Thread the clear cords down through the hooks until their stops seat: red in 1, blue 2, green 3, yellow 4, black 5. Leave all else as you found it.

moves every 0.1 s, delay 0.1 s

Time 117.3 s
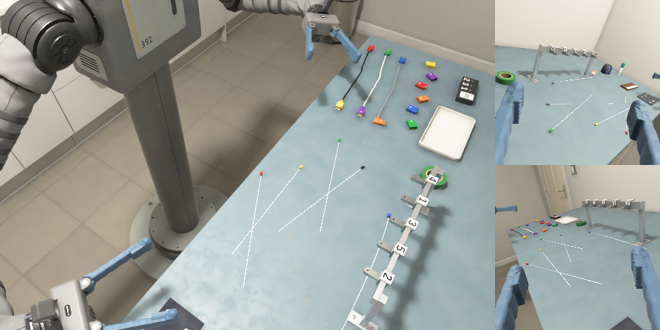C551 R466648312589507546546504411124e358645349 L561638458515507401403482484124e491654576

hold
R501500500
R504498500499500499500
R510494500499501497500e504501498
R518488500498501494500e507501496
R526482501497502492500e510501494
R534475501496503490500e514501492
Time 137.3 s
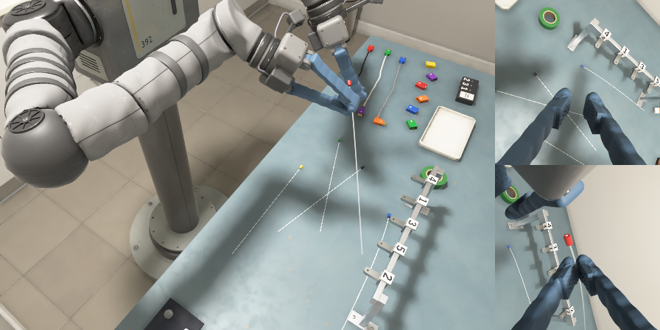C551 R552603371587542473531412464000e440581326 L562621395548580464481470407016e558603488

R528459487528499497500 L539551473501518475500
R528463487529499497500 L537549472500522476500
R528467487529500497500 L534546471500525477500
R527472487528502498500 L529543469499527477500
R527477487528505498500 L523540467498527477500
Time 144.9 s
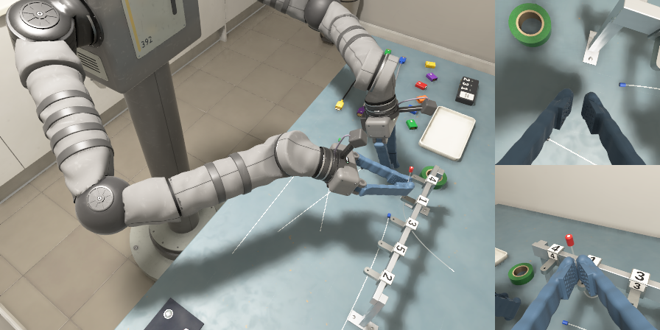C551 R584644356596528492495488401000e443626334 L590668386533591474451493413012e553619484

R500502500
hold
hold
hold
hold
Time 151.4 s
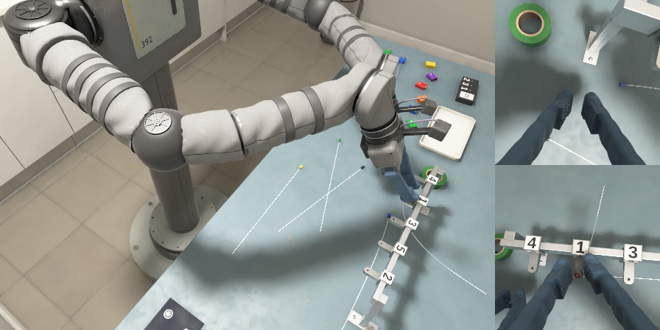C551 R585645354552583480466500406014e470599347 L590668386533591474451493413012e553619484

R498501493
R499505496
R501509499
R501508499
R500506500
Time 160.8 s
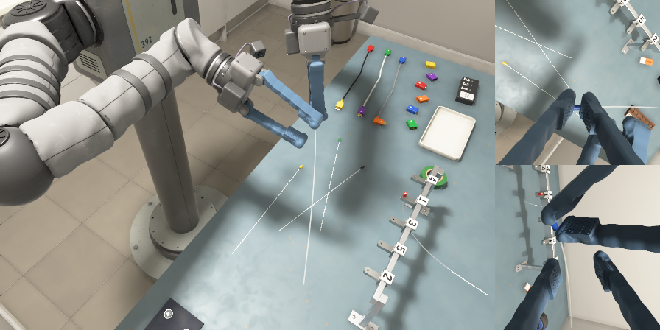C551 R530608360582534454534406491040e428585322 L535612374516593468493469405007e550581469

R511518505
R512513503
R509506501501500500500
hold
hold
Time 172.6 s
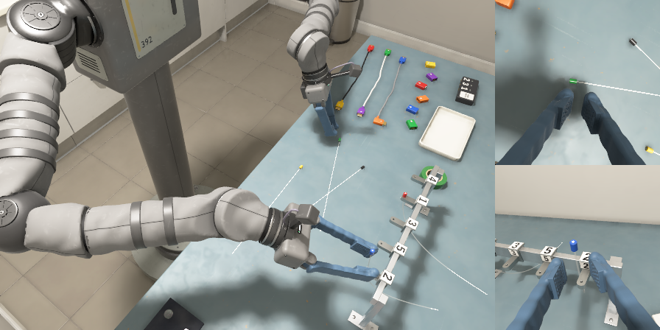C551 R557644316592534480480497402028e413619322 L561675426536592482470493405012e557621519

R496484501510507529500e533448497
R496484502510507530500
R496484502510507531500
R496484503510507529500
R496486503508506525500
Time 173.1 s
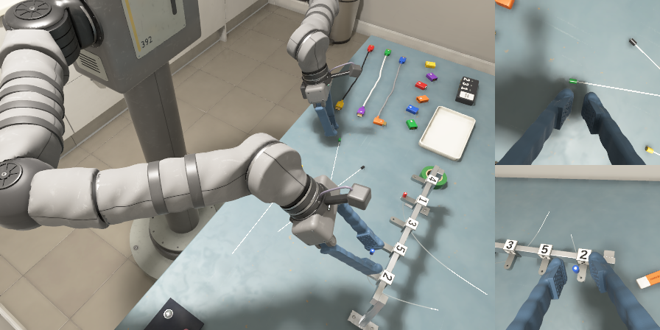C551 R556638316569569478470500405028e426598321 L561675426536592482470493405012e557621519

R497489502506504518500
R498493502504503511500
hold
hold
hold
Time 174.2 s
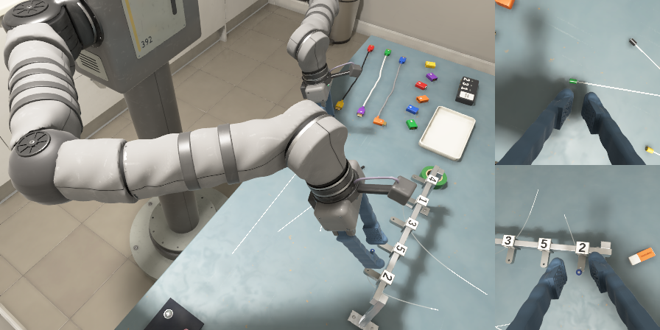C551 R556634316552583481466500406028e439589325 L561675426536592482470493405012e557621519

hold
hold
R500500500500500499472
hold
hold
hold
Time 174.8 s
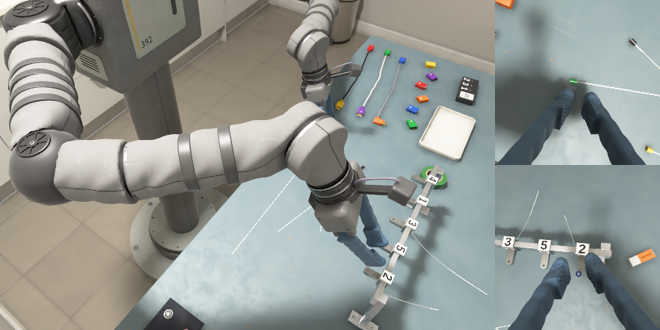C551 R556634316553583481466500406008e438589325 L561675426536592482470493405012e557621519

hold
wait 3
R501507500 L510505499501500504500
R502513499 L518509498502501507500
R503521499 L524512497502501509500
R504525499 L522512497502501508500
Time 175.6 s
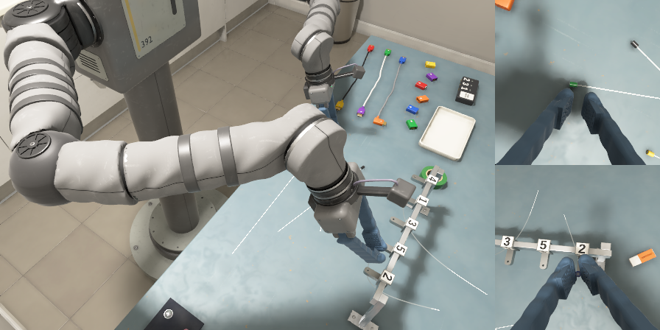C551 R556635316553583481466500406005e439590325 L564677426533593483470493405012e557621519

R504526499 L515511498
R504525499 L508511499
R503521499 L503510500500500501500
R502517499 L501509500
R502513499 L500510500
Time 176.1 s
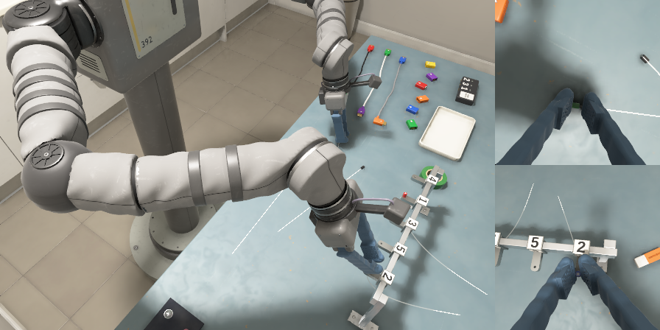C551 R558645315553583481466500406005e440595325 L570681425526595485470493405012e556622518

R502509499 L500511500
R502506500
hold
L500508500
hold
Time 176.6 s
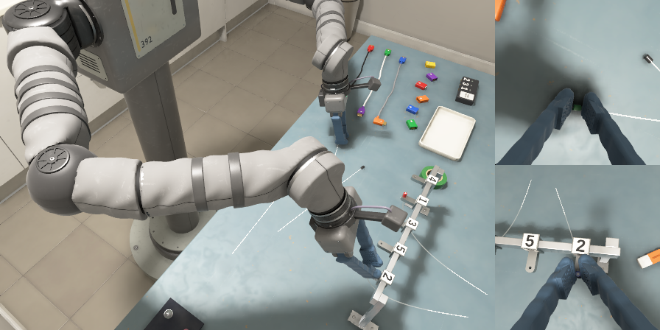C551 R558649315553583481466500406005e440597326 L570683425526595485470493405011e556623519

hold
hold
hold
hold
R500501499500500501510 L500508500500500500496
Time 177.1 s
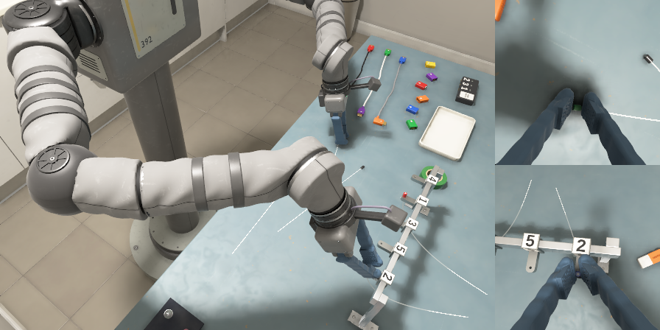C551 R558649315553583481466500406005e440597326 L570683425526595485470493405011e556623518

R500501499500500501508
hold
R501501500
L499508499
hold
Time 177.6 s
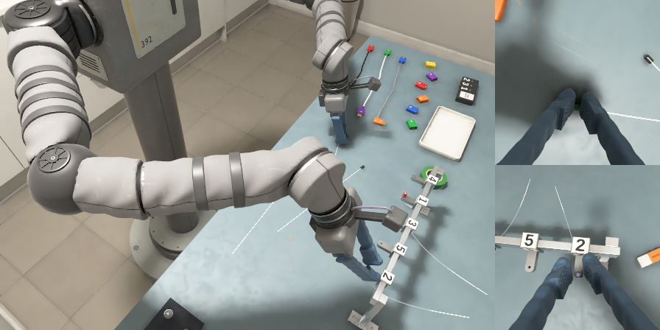C551 R558649315552583481466500406014e441597326 L570683425526595485470493405007e556623519

R501495499 L499508499500500500497
R501487498
R499483495
R497486491
R496493489
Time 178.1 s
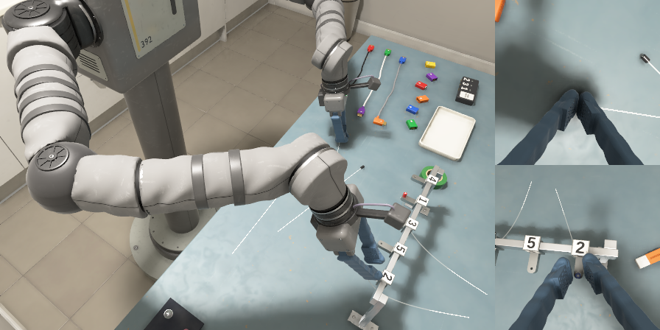C551 R558646315552583481466500406014e441596326 L569682425526595484469493405000e556623518

R498500491
R500505495
R501509497
R502509499e500501500
R501507500
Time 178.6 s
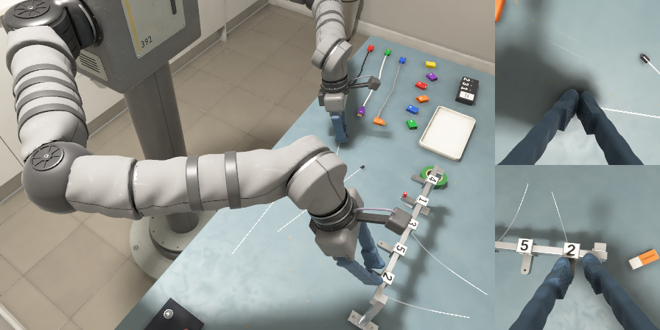C551 R557645312552583481466500406014e440595325 L569682425526595484469493405000e556623519

R500499501
R498489501500500500500
R494480504499499497500
R489472508498497491500
R487476510497497489500
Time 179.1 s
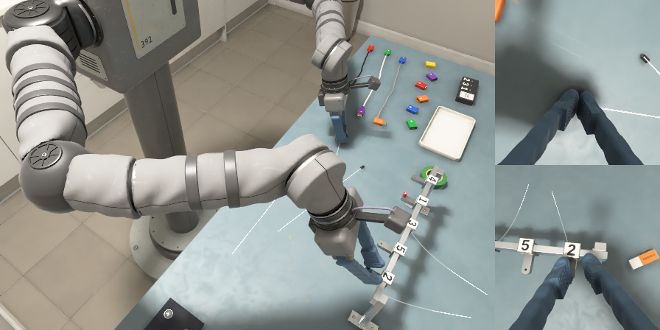C551 R557643312553582481466500406014e439594325 L569682425526595484469492405000e556623519

R491485507
R496494504
R500499501500499499500
hold
hold
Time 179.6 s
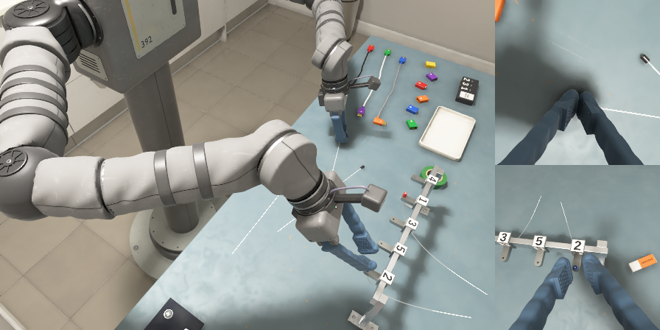C551 R553637315561576480468500405014e430594322 L569682425526595484469492405000e556623519

L500509501501499501506
L500508501
hold
L501506501
hold
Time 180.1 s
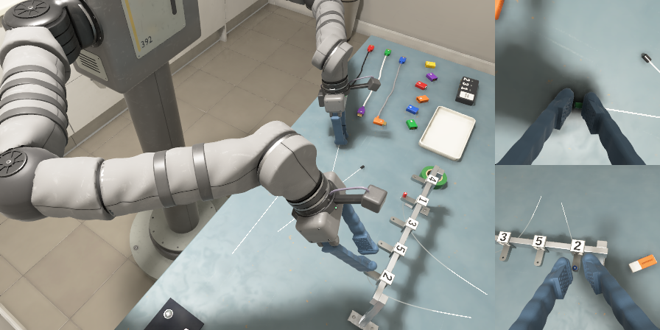C551 R553637315562576480469500405014e430594322 L569683425526595484470493405011e556623518

hold
hold
hold
hold
hold
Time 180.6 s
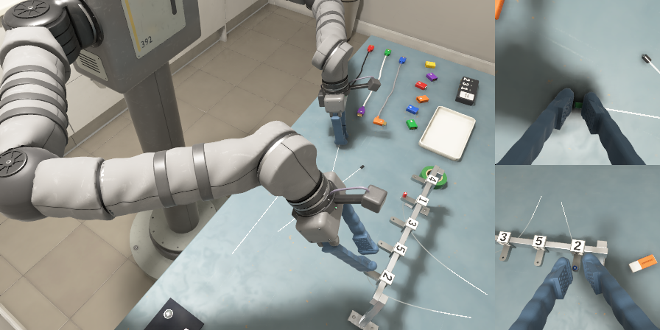C551 R553637315562576480469500405014e430594322 L569683425526595485470493405011e556623518

hold
hold
hold
hold
hold
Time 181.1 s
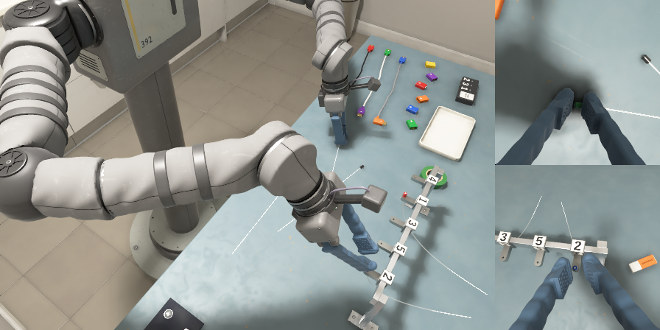C551 R553637315562576480469500405014e430594322 L569683425526595485470493405011e556623518

hold
hold
hold
L501507501500500500497
L501508501
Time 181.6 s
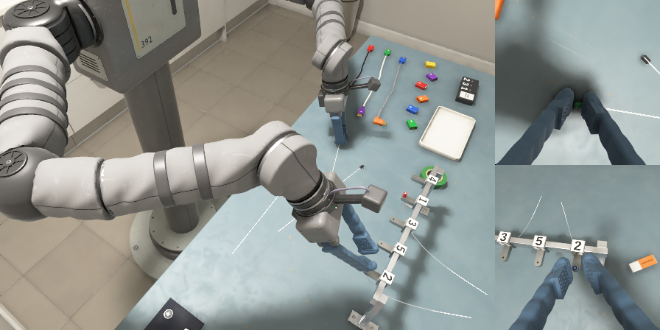C551 R553637315562576480469500405014e430594322 L569683425526595485470493405011e556623518

hold
hold
hold
hold
hold
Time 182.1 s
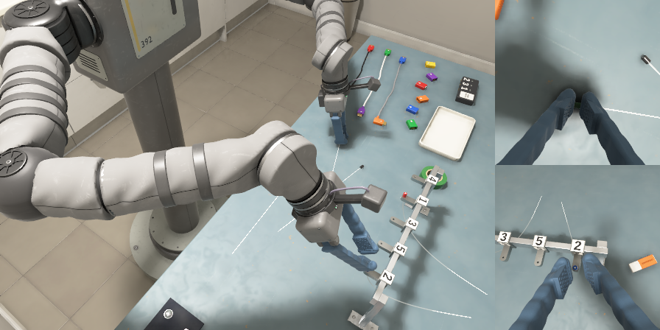C551 R553637315562576480469500405014e430594322 L569683425526595484470492405007e556623519

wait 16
L501506501500500500505
L501504501
L501502501
L501500501
L501499501
L501498502
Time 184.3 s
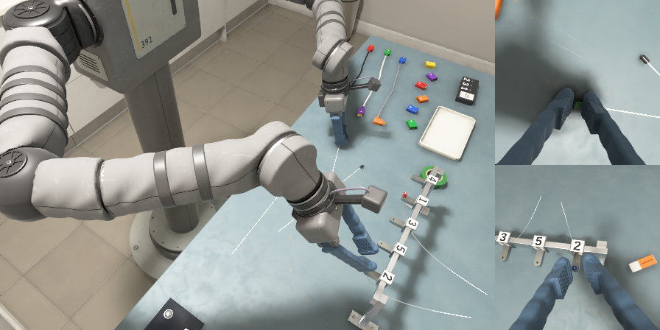C551 R553637315562576480469500405014e430594322 L569683425525595484470492405011e556623518

L502496500
L502494498
hold
hold
hold
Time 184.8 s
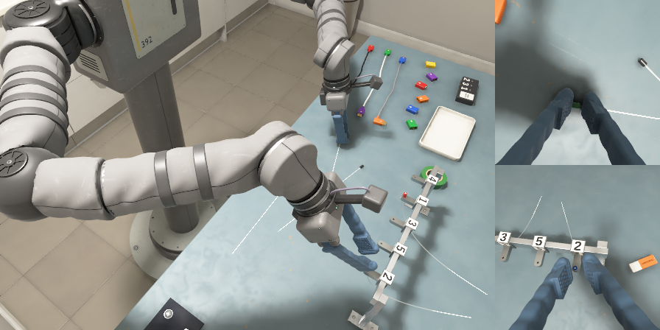C551 R553637315561576480469500405014e430594322 L570681425526595484470492405012e556622518

hold
hold
hold
hold
hold
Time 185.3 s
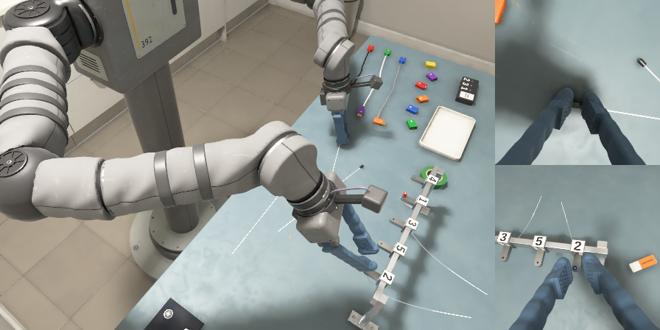C551 R553637315562576480469500405014e430594322 L570681425526595484470492405012e556622518

hold
hold
hold
hold
hold
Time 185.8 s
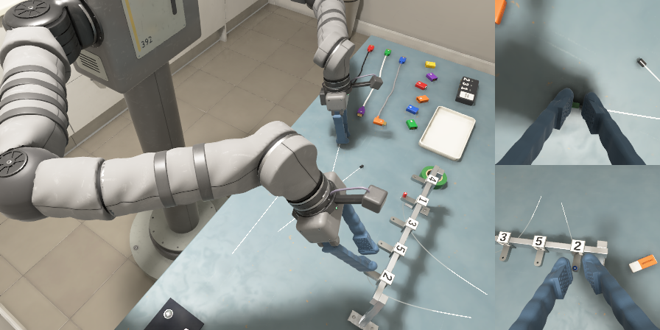C551 R553637315562576480469500405014e430594322 L570681425526595484470492405012e556622518

hold
hold
hold
hold
hold
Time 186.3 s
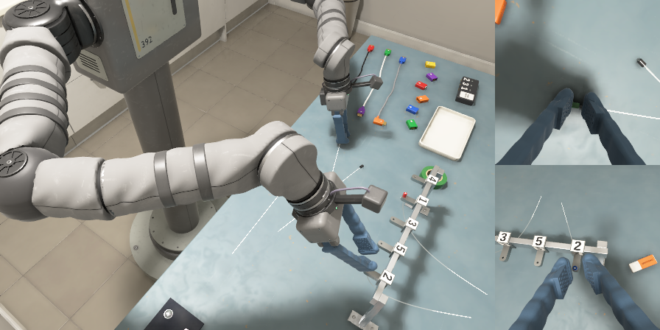C551 R553637315562576480469500405014e430594322 L570681425526595484470492405012e556622518

hold
hold
hold
hold
hold
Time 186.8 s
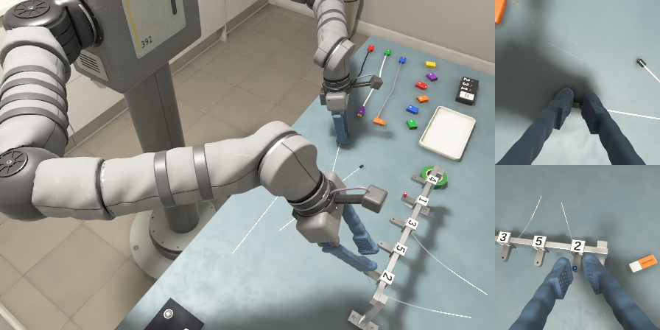C551 R553637315562576480469500405014e430594322 L570681425526595484470492405012e556622518

hold
hold
hold
hold
hold
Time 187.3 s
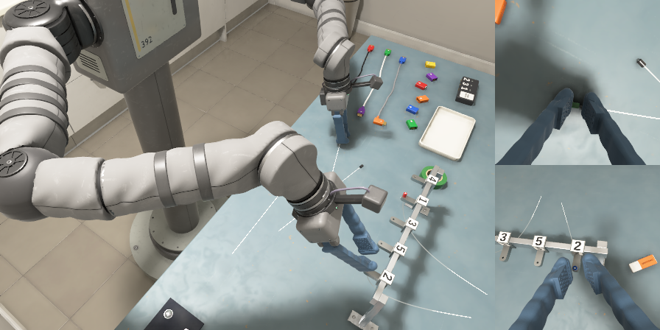C551 R553637315562576480469500405014e430594322 L570681425526595484470492405012e556622518

hold
hold
L500500499501501500500
L501501499
L501504499
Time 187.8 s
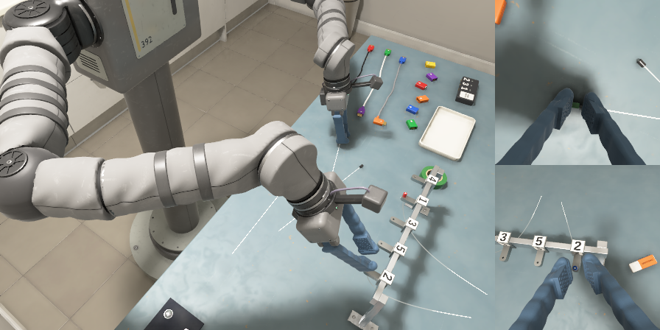C551 R553637315562576480469500405014e430594322 L570681424526595485470493405012e556622518

L501506499
L500509500
L500510500
L499508500
L499508500500501500500
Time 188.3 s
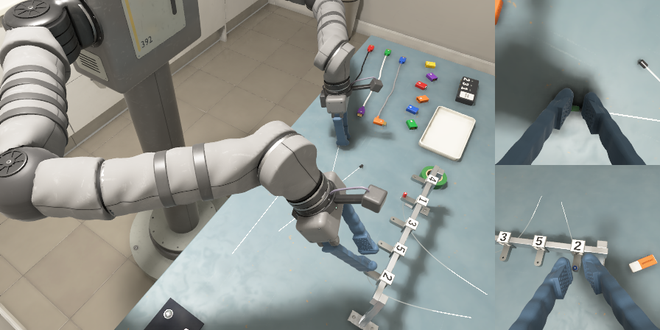C551 R553637315562576480469500405014e430594322 L570683424526595485469493405012e556623518

hold
hold
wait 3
L500508500500500500496
hold
hold
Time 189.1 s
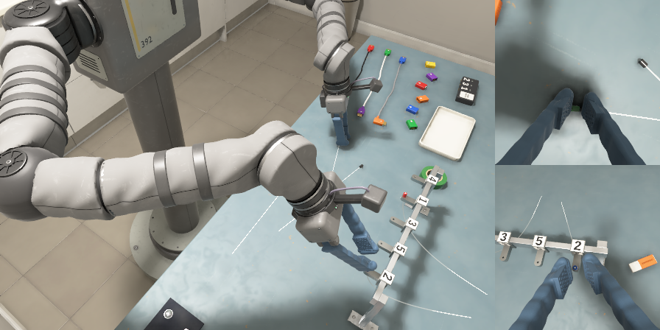C551 R553637315562576480469500405014e430594322 L570683424526595485468494405012e556623518

hold
L499507499
hold
L499507499500500501497
hold
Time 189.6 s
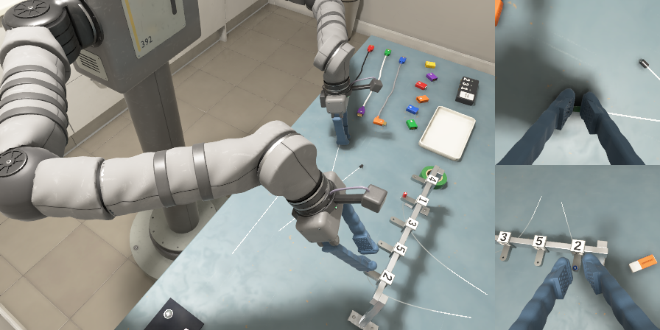C551 R553637315562576480469500405014e430594322 L571683424526595485468494405008e556623518

hold
hold
R497496508494497500526 L499498499499500500500
R493492517488493501500 L498486499498500502500
R489487527481488502500 L497465497494500505500
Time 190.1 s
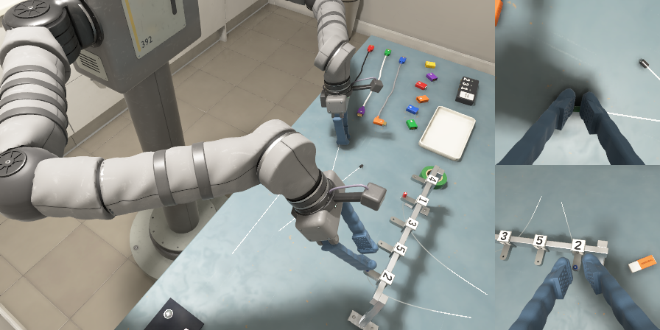C551 R553637316562576479470498405014e430594322 L570683424525596485468494405007e556623518

R487484532478484502500 L497444495491499508500
R487483533476480502500 L494432491490498509500
R487483532477478501500 L491429486491496508500
R488485531477477501500 L487429481492494506500
R488486530478477500500 L486430479494493505500
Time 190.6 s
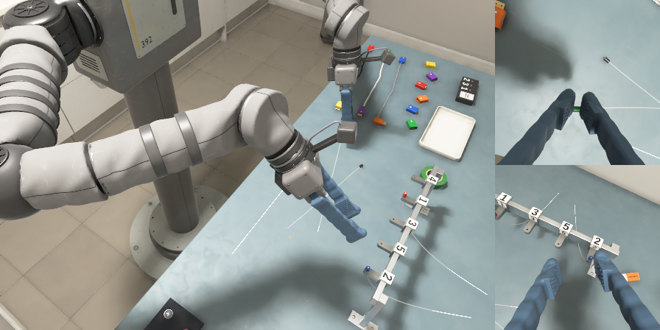C551 R548630329567569472495467406040e426591321 L568660421517595474472480406007e558614520

R489485530478477500500 L484431476495492505500
R489485530477477499500 L482433474496492504500
R488484531476478499500 L479436469496492504500
R488484533475479498500e490494498 L476441465496492503500
R487482534474482498500 L472447458497491502500
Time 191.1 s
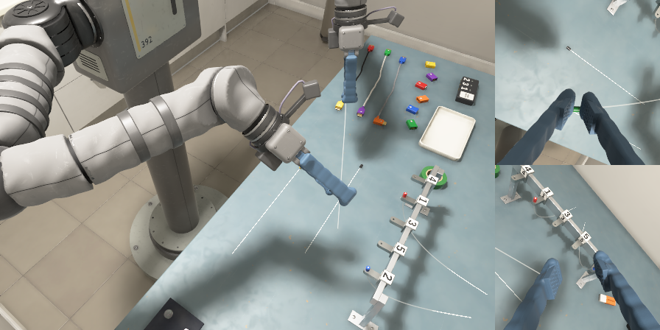C551 R543624341576559473522438425040e420590320 L561632410514594469484471405007e561597511

R486482536473484498500 L468455453498491502500
R485481538471488498500 L464463447499491501500
R484480540470491498500 L463471446499492500500
R483478542469493499500 L467478452499493500500e483476447
R483477542469494500500 L474484462499495500500
